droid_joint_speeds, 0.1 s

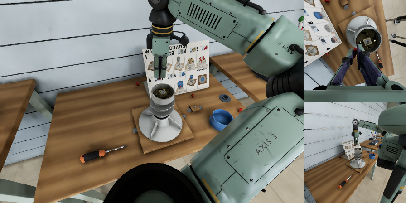R joints 61 114 -69 105 119 -102 -34, 653 -15 304, 1 0 -100, -100 7 -1, 10. Torso joints 600. Base. Head 2 49. Camera 234 2 607, 66 2 -75, 3 -100 0

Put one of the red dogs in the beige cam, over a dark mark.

[0.17, -0.14, -0.01, 0.26, -0.09, 0.07, -0.06, 0.94, 0.000, 0.000, 0.000, 0.00, 0.00, 0.00]
